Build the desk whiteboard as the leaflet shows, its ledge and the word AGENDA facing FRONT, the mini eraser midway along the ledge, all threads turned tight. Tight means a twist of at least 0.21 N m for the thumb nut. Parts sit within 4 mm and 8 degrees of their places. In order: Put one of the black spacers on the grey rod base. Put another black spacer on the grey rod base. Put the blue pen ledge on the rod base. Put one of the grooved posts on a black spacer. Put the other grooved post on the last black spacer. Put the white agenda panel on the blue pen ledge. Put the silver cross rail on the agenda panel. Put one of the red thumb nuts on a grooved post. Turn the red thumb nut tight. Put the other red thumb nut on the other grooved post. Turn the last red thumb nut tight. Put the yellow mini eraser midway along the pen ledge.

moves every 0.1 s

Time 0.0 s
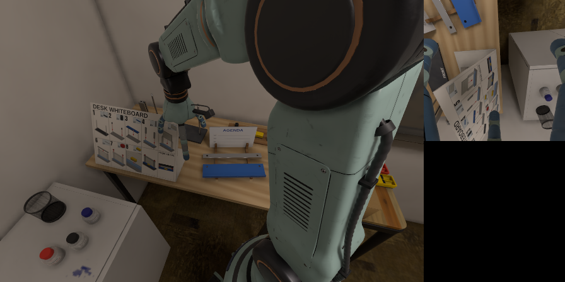C549 R475611351500600499424499435142t500418647i571541647m429541647e520511287

hold
R500501500
Re498494503
R500501500e496488505
Re495483507
Re495484508
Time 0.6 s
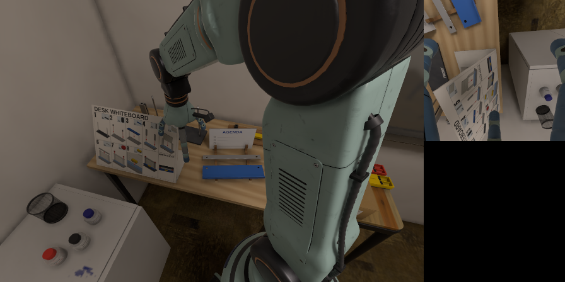C549 R475615351499600499424499435142t500418647i571541647m429541647e519512289

R500500500e496487506
Re498491504
hold
hold
hold
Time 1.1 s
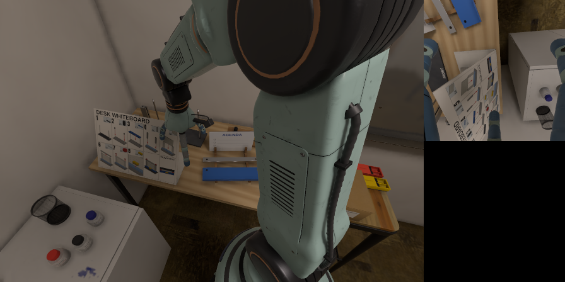C549 R475620351500600499424499435142t500418647i571541647m429541647e518512291

hold
hold
B501500500
B508502500
B521504500
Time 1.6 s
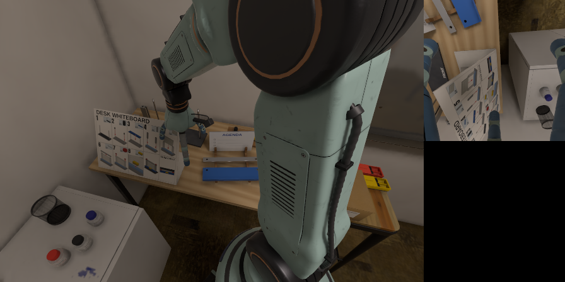C549 R475619351500600499424499435142t500418647i571541647m429541647e517512291

B535507500
B547509500
B555510500
B560511499
B560511499
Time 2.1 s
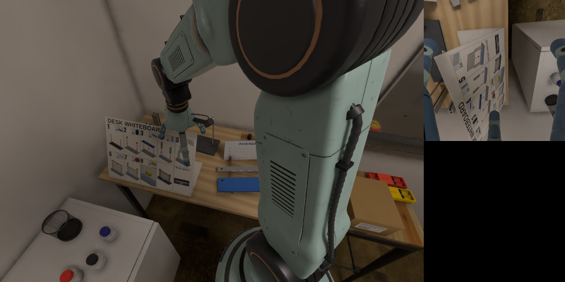C549 R475619351500600499424499435142t500418647i571541647m429541647e518512291

B557511500
B550510500
B541508500
B530505500
B516503500
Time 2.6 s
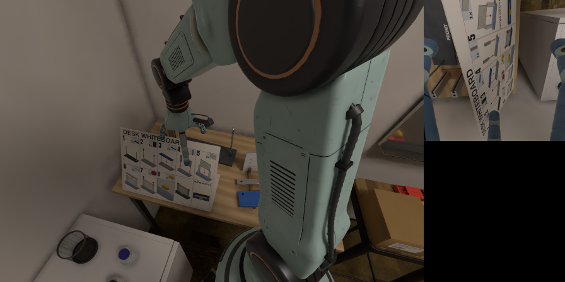C549 R475620351500600499424499435142t500418647i571541647m429541647e518512290

hold
hold
hold
hold
hold
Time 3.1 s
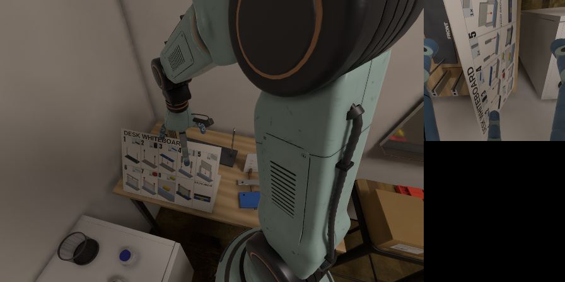C549 R475619352500600499424499435142t500418647i571541647m429541647e517512291

hold
hold
hold
hold
hold
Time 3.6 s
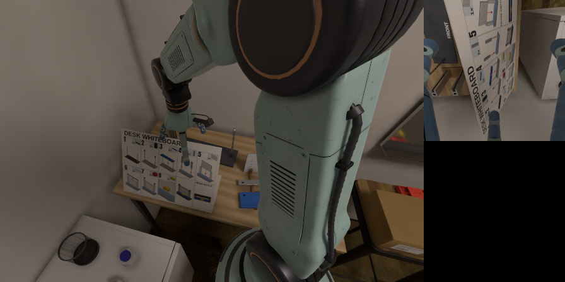C549 R475619351500600499424499435142t500418647i571541647m429541647e518512291

R511503503500502500500t500512500i490494500m510494500
R524506507500504500500
R537508511500507500500t500510499i491495499m509495499
R545510514500511500500t500507499i491495499m509495499
R548512515500513500500t500506500i490495500m510495500
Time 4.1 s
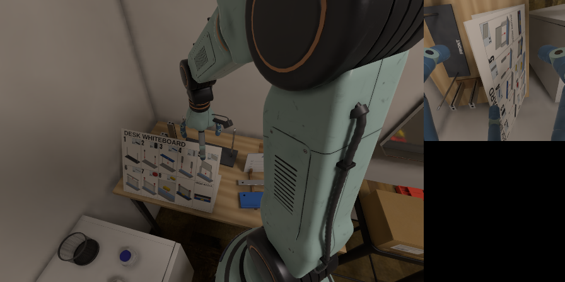C549 R492624357499600499416499445115t500433646i556532646m444533646e521511291

R550513515500514499500t500505500i490494500m510494500
R551513516500516499500t500506500i489494500m511494500
R551513516500517499500t500507500i490494500m510494500
R550514517501518499500t500508500i490494500m510494500
R551515516501519499500t500508500i490494500m510494500
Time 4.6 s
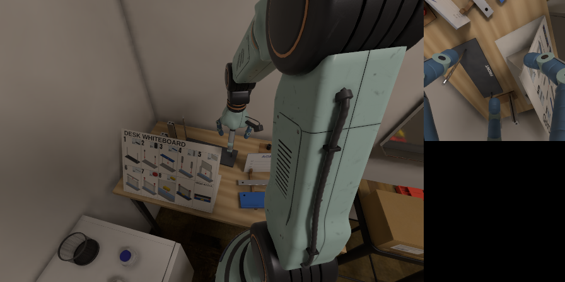C549 R519631365499600499404499474084t500444647i541524647m459524647e526513298

R550515516500520499500t500509500i490494500m510494500
R550515516500520499500t500509500i490494500m510494500
R550516517501520499500t500511500i490494500m510494500
R550517516501520499500t500512500i491495500m509495500
R549517516500520499500t500512500i495497500m505497500
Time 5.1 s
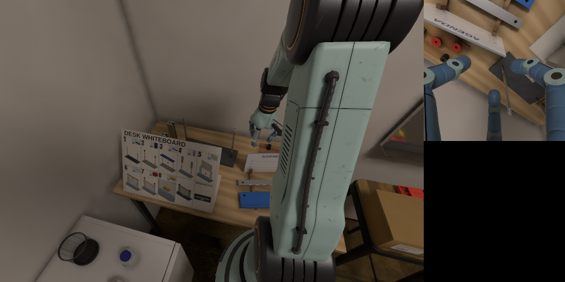C549 R546640374499600500401499511052t500460647i527515647m473515647e534517310

R549518516500520499500t500512500i497498500m504498500
R549519515500519499500t500503500i496497499m504497499
R549520514500519499500t500510497i484491494m516491494
R549521514500518499500t500503499i497498499m503498499
R549522514501517499500t500511497i490495496m510495496
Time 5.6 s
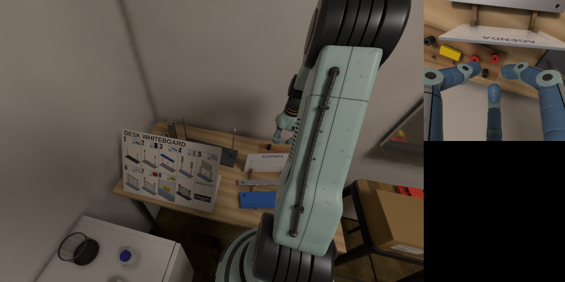C549 R573650382499600499410499545029t500472645i517510644m483510644e547526323

R547523512501515499500t500500502i508505503m492505503
R546525511500513499500
R546527510500512499500t500496502
R545528508501510499500
R544530505501506499500
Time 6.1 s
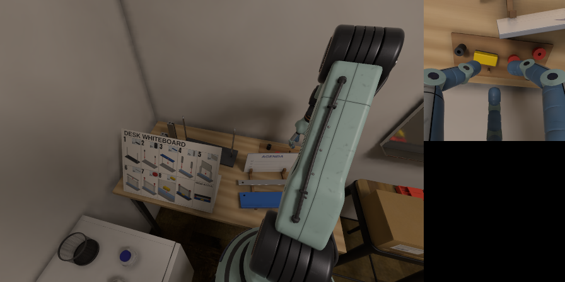C549 R598665387499600500423500563039t500472647i524514647m476514647e563540334

R543532503
R540534500
R534533496
R524527494
R515519495
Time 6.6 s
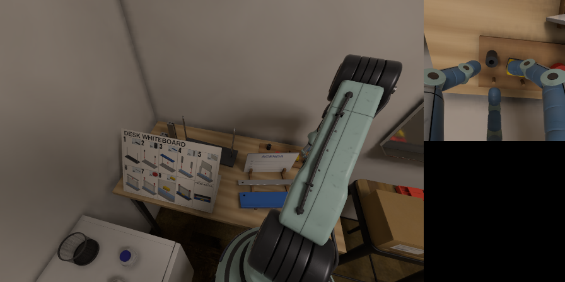C549 R616681386499600500423500564040t500472647i524514647m476514647e577555338

R507509497
hold
R500500500
hold
R500502500t500501500
R498508502t500504499i495497499m505497499
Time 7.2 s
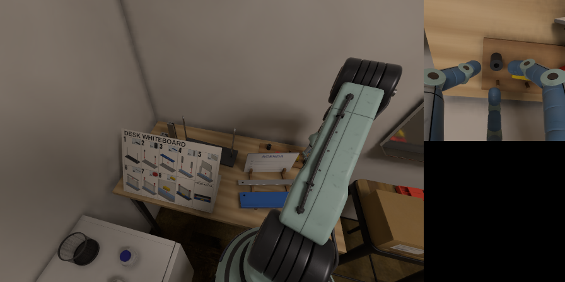C549 R617683386500600500423500564040t500472647i524514647m476514647e579557339

R497516504t500503500i498499500m502499500
R498520504t500503499i496498499m504498499
R498520502t500499500i500500501m500500501
R499518501t500500501
R500514500t500500501
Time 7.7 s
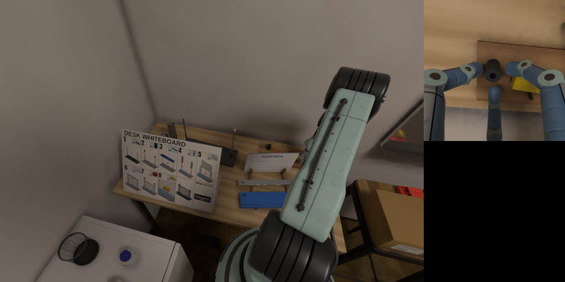C549 R616692387500600500423500564034t500475646i521513647m479512647e580564342

R500508500
hold
hold
hold
Rt500506500i495497500m505497500
hold
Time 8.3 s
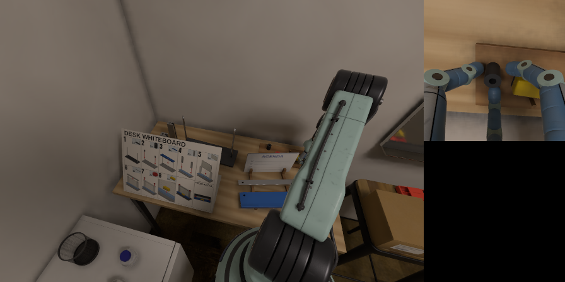C549 R616694387500600500423500564032t500477647i521512647m479512647e580566342

Rt500506499i494497499m506497499
Rt500506499i494497499m506497499
Rt500505500i495497500m505497500
Rt500502500i498499500m502498500
Rt500502498i496497497m504497497
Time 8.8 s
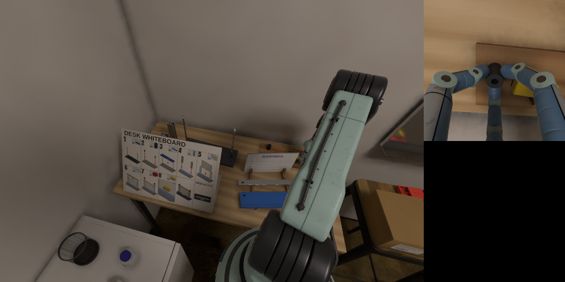C549 R616694387500600500423500564018t500483647i515509648m485509648e580566342

Rt500505497i492495495m508495495
Rt500506497
hold
hold
R500489500
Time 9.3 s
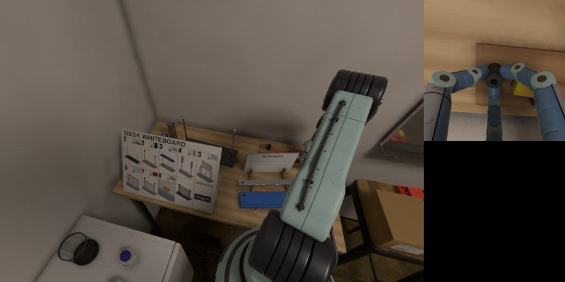C549 R616694387500600500423500564017t500483646i514508646m486508646e580566342

R499476500
R492463500
R485456501
R477454502
R470455502499501501500
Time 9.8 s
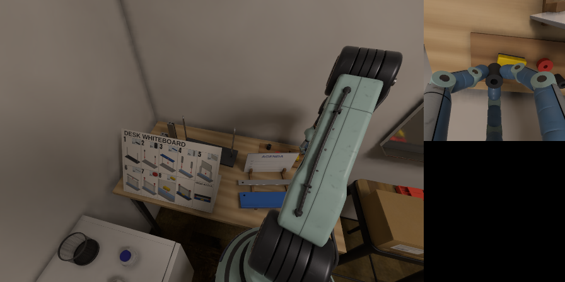C549 R608673387500600501423500564017t500483646i514508646m486508646e573551337

R465458503499502501500
R462460504500503500500
R459463504500506500500
R457466503499508501500
R456467504499509501500
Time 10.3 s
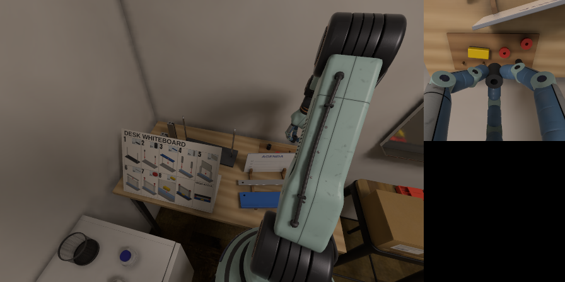C549 R586652389500600500430500572017t500483646i514508646m486508646e557535330

R455469504500510501500
R453471504500510501500
R452473504500510501500
R451475505500509500500
R451477505500508500500
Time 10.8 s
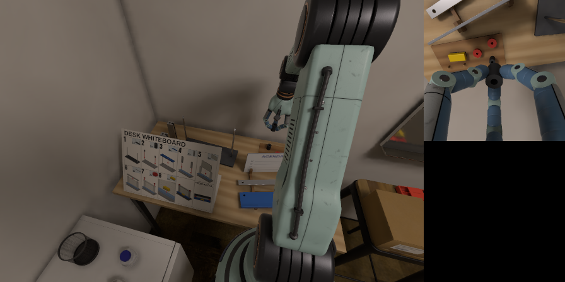C549 R563638391500600500443500582017t500483646i514508646m486508646e543525323

R449480504499506501500
R449482504500504501500
R447486505
R447491505
R453500505
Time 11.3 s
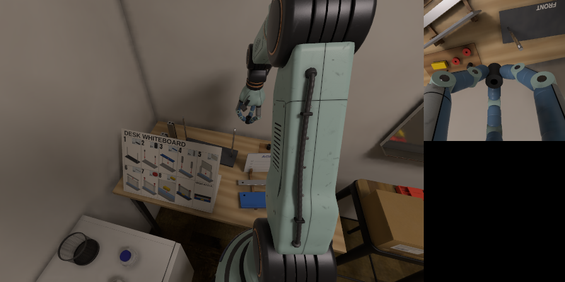C549 R535630394500600500449500586017t500483646i514508646m486508646e531522319

R461509504
R476516503
R489517501
R497512500
hold
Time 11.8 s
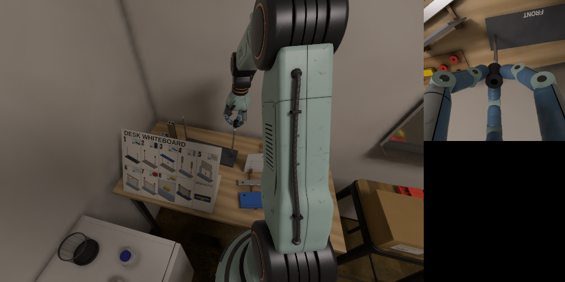C549 R523636395500600500448500586017t500483646i514508646m486508646e526525322

hold
hold
hold
R500502501
R500504501
R499506502
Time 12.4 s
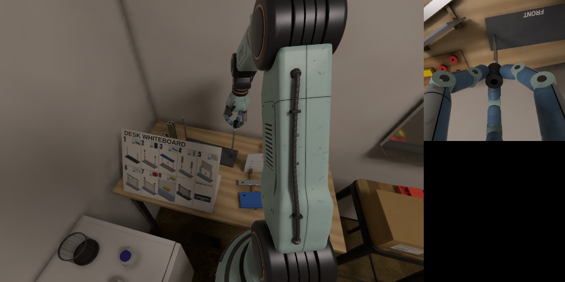C549 R523637395500600500448500586017t500483646i514508646m486508646e526525323

R499506502
R500505501
R500505501t500506497i494495497
R500505500
R500505500
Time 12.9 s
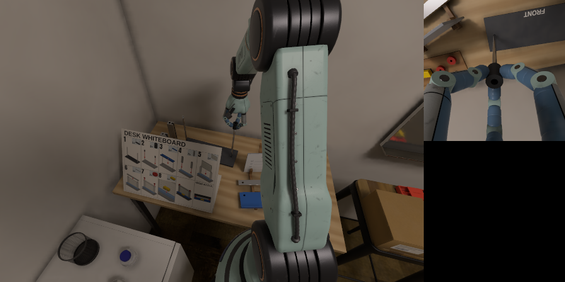C549 R523640395500600500448500586017t500484646i515508646m486508646e526526325

R500506500
R500505500
R500503500
hold
hold
hold
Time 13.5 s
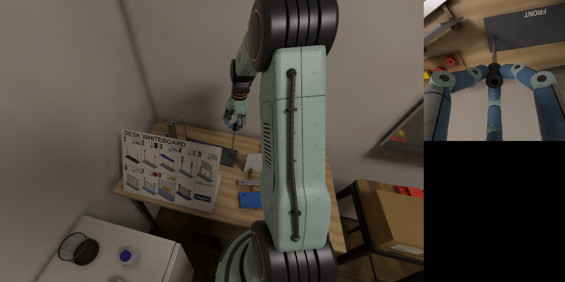C549 R523642395500600500448500586017t500484646i515508646m486508646e526527326

R500511500
R500521500500500499500
R499524500500500495500
R498522500500500490500
R496523500500500485500
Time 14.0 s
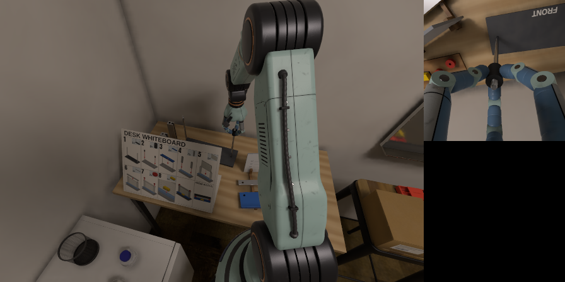C549 R523650395505600500449503586017t500484646i515508646m486508646e524531330

R496525500500500481500
R496526500501500479500
R496526500501500479500
R496526500501500481500
R497526500501500483500i496497499m507496497
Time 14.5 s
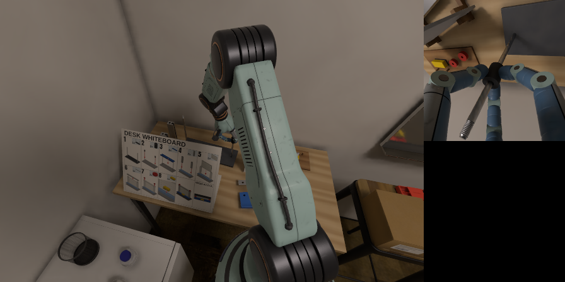C549 R522664395539592500452520586017t500482646i513508645m486508646e511543339

R498526500501500487500
R499528500500500493500i497497499m505497497
R500536500500500497500t500506497i498497499m504498498
R500543500
R500540500t500507497
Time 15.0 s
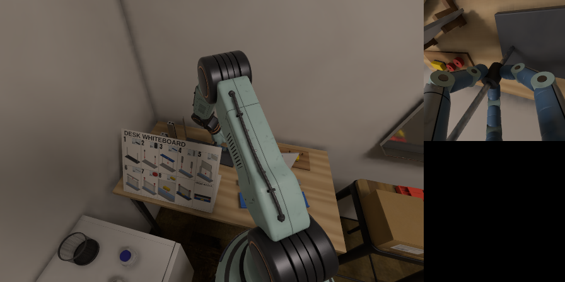C549 R522680395553585500456527586018t500482646i514509646m485508647e504558347

R500532499
R500522500
R500515500
R500507500
R500503500
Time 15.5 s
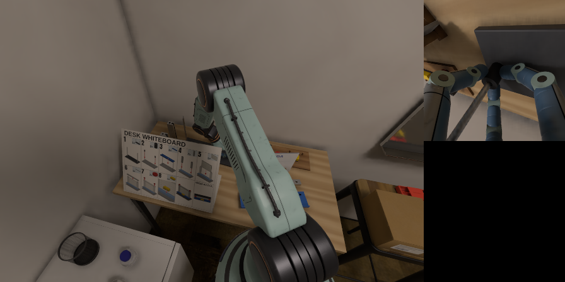C549 R522693395553585500456527586018t500482646i514509646m485508647e503567350

hold
R500500500
Rt500505498i498496499
R500499500t500502499i499499499m501499499
R500497500t500499500i501501500m499500500
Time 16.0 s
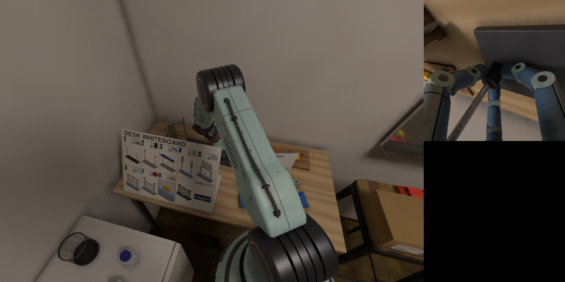C549 R522693395553585501456527586019t500482647i515509646m485508647e503566350

R500488500t500497500i503502500m497501500
R500476500500502500500t500495500i505502500m495502500
R500463500500506502500t500491500i509504500m491505500
R500452501500511505500t500493500m493505500
R501446502500516506500t500496500
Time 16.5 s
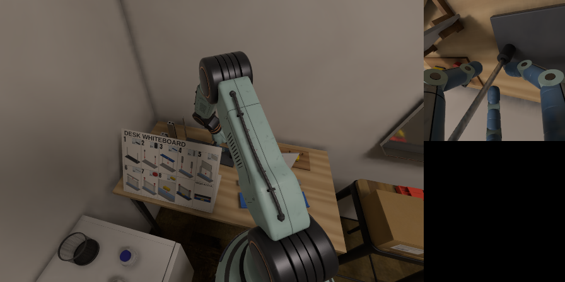C549 R522681395551586498461525588034t500474647i521512646m478512647e507555346

R502445502501519507500
R503445502501521508500
R505446502502522508500
R506445502503524509500
R508445502504525509500
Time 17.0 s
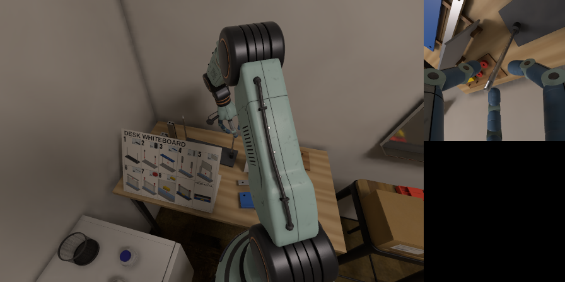C549 R523652396534593485493519598040t500472647i525514646m475514647e517539337

R510447504505525508500
R514448505506526508500
R520452506506525507500
R526461507506522506500
R530477509506520505500
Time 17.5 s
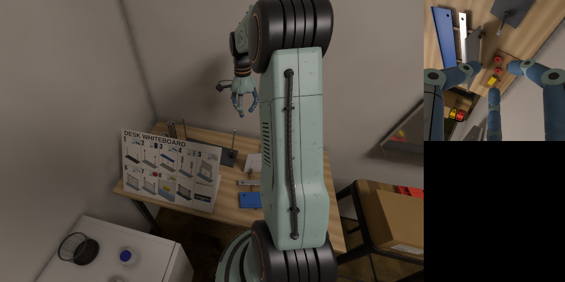C549 R531622399510598485540509591040t500472647i525514646m475514647e528528327

R533495510505518503500
R537515512506518503500
R538530511507519503500
R536540510507518502500
R532543509506516501500
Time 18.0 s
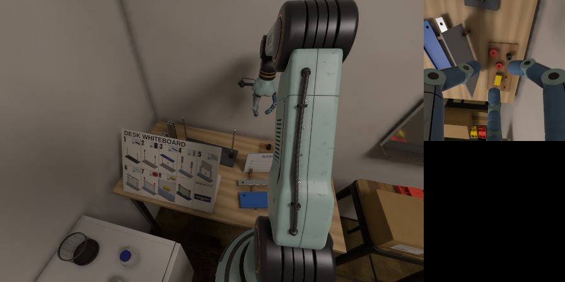C549 R550631405500600495568503573040t500472647i525514646m475514647e538531331

R528546508505511501500
R526547507503506501500
R524549506502503500500
R522549506
R522551506
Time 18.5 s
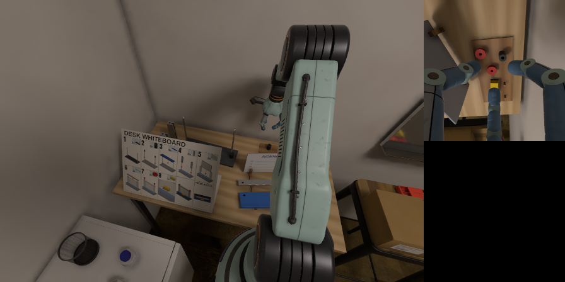C549 R564657409499600500577501564040t500472647i525514646m475514647e547543341

R520550506
R518548505
R517544504
R512535502
R508524501
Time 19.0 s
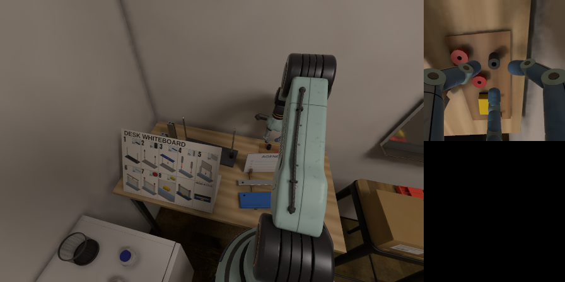C549 R573681411499600499577501564040t500472647i525514646m475514647e554560351

R504512501
hold
hold
hold
R500507499t500502499i499500500m502499499
